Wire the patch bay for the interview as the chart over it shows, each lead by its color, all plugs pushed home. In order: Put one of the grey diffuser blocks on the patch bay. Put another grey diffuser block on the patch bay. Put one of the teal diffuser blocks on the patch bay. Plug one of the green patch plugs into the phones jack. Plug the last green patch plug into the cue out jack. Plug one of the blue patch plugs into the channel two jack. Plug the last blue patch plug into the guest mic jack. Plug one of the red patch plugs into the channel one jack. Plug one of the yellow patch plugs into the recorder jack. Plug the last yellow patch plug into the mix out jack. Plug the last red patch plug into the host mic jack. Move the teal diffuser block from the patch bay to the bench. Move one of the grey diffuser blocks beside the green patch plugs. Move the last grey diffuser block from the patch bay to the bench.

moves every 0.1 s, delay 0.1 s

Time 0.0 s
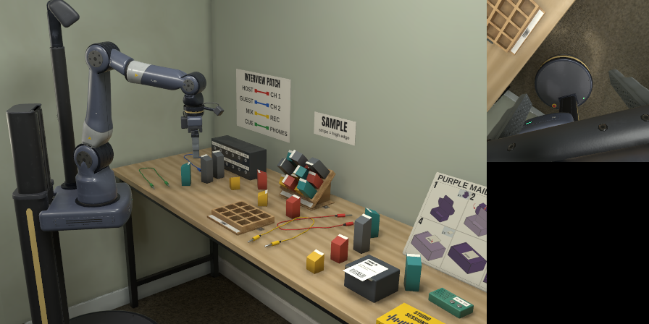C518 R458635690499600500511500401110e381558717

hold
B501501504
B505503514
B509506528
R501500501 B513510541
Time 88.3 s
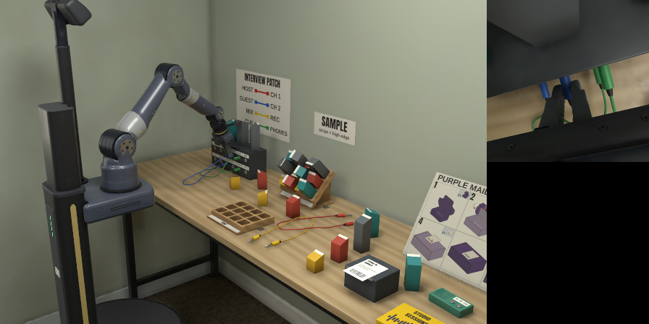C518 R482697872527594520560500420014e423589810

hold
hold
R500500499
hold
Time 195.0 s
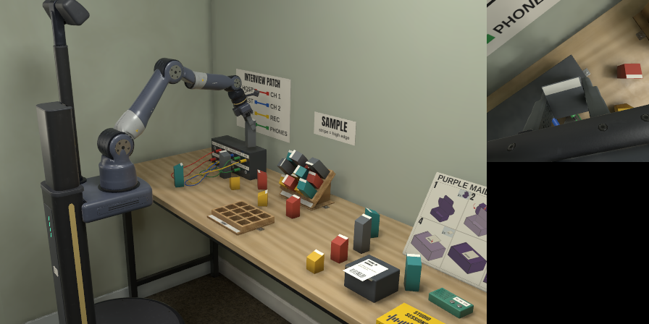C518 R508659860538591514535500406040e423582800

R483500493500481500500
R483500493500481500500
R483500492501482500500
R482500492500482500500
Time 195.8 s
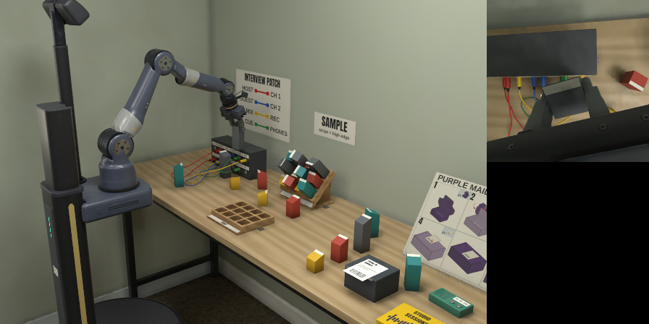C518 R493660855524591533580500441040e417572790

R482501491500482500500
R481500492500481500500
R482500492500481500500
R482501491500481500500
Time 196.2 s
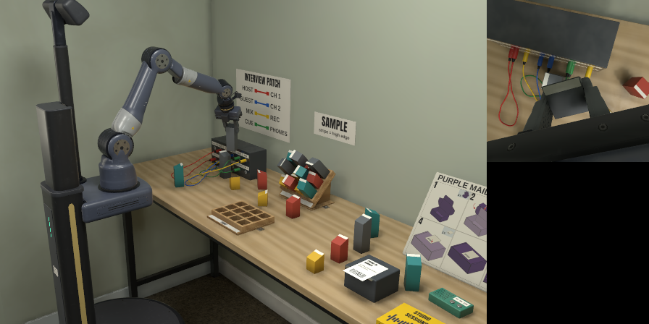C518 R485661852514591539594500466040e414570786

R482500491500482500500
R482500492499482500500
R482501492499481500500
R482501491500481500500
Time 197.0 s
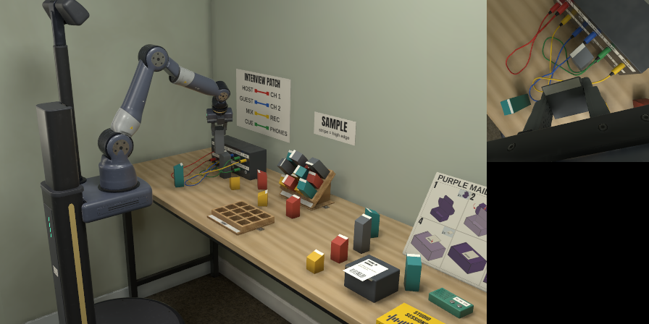C518 R469662845491591540597500523040e412567782

R482500491500481500500
R482500490500481501500
R482502490500482501500
R485508492500484500500
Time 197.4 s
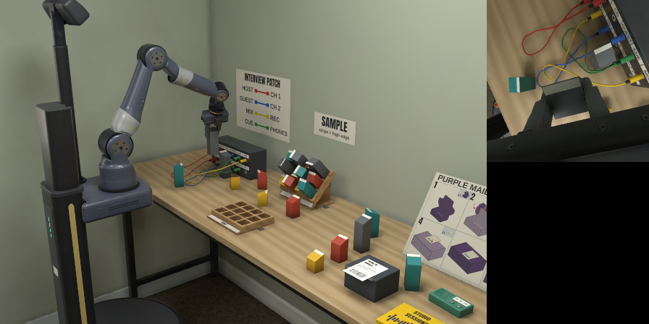C518 R463662841482591536589500546040e411567781

R488516494500488500500
R493529496500493500500
R498539498
R500543499
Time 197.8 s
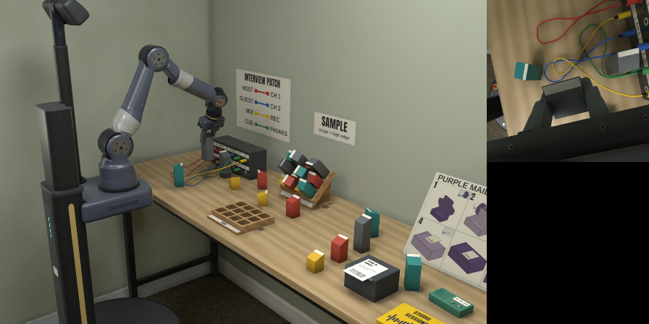C518 R457670838473591531576500565040e414568783

R500543499
R500540498
R500534499
R499526499
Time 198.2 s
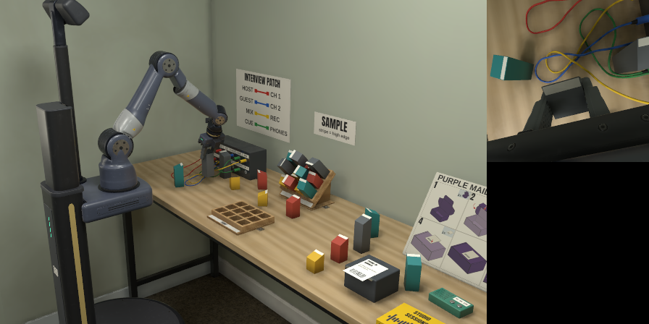C518 R457689838473591531576500565040e422575788

R499516499
R499506499
hold
R500499499
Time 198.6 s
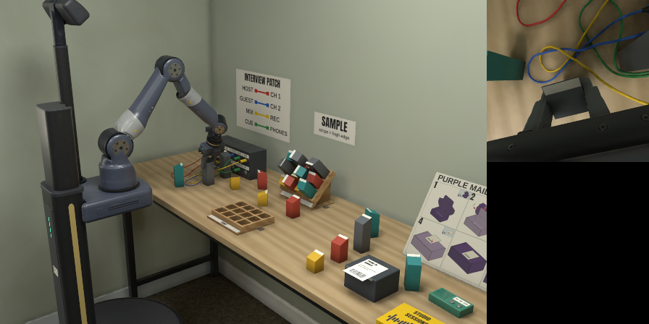C518 R456697838473591531576500565040e426579791

hold
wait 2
R499499499500500500514
hold
hold
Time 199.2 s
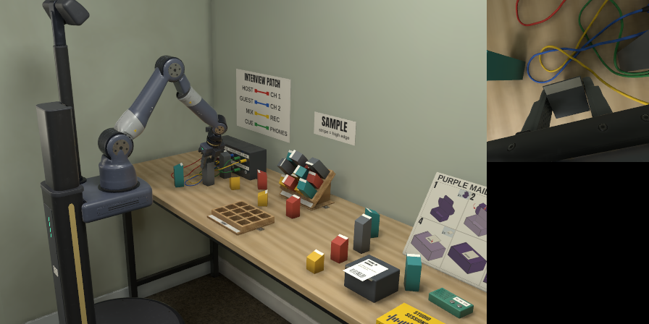C518 R456697838473591531576500565048e426579791

hold
hold
hold
R503489496500500500514
R506477493
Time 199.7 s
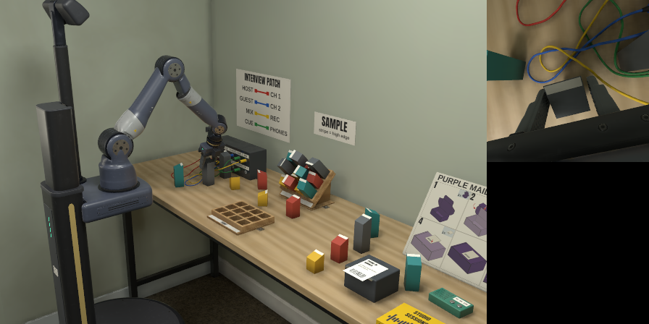C518 R456697838473591531576500565054e426579791

R507466495499502499500
R506460500497505498500
R503462510495509496500
R499469519494512495500
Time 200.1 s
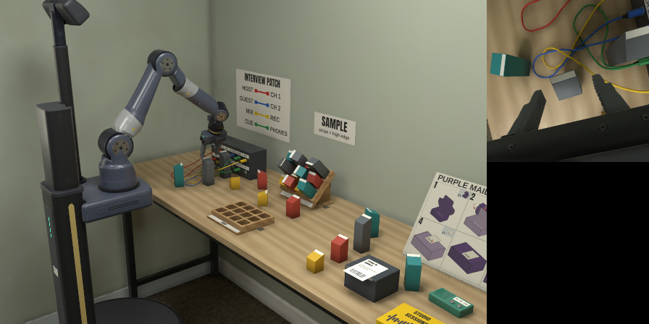C518 R460682837477593530580500560068e420573786

R497475524493513496500
R496477525492514496500
R496478525492514496500
R496477524492513497500
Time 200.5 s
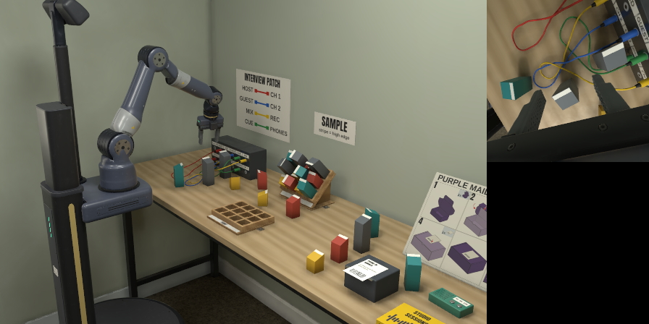C518 R458671848490597522590500543068e411569788

R496478524492513497500
R495480522493512498500
R496484517494510499500
R497488512496507499500
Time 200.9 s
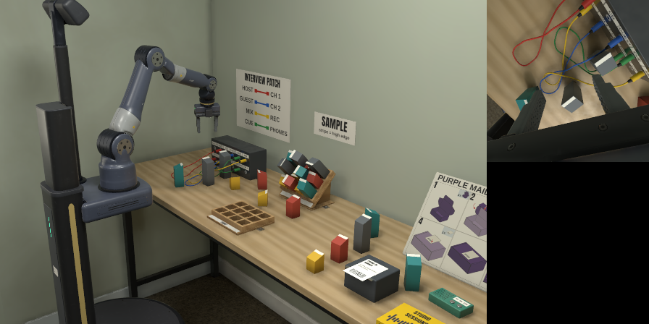C518 R457661858497599511597500525068e407569793

R498493506498504499500
hold
hold
hold
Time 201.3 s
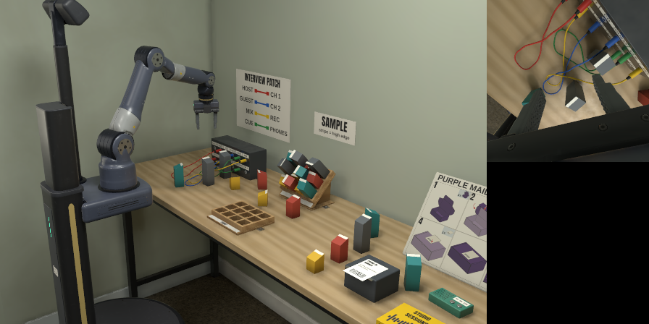C518 R456659861499600508598500520068e406570796

hold
hold
hold
hold
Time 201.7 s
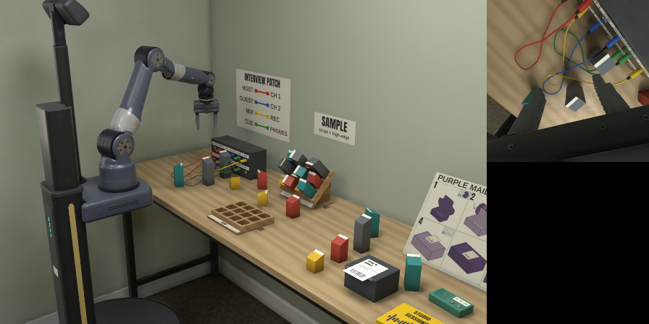C518 R456659861498600508598500520068e406570796

hold
hold
hold
hold
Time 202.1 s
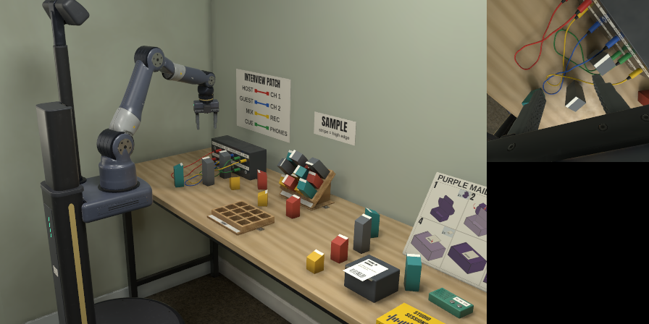C518 R456659861498600508598500520068e406570796

done
